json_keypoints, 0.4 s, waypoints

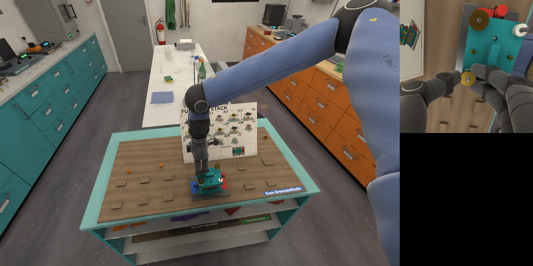R 602 -33 130, 1 1 -100, -98 -19 -1, 12, tips 0 -18 176, 15 16 177, -15 16 178. Base. Head -4 42. Camera 141 -9 760, 74 -5 -67, -6 -100 0
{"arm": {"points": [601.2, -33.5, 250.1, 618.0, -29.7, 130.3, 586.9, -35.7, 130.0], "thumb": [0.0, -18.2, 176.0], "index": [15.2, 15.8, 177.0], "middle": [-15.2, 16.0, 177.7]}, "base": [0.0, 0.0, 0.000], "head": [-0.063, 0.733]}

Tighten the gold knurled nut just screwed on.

{"arm": {"points": [601.2, -34.5, 250.1, 610.6, -40.5, 130.2, 594.1, -28.9, 130.1], "thumb": [0.0, -0.9, 168.1], "index": [15.2, 4.4, 172.5], "middle": [-15.2, 2.3, 172.2]}, "head": [-0.066, 0.733]}
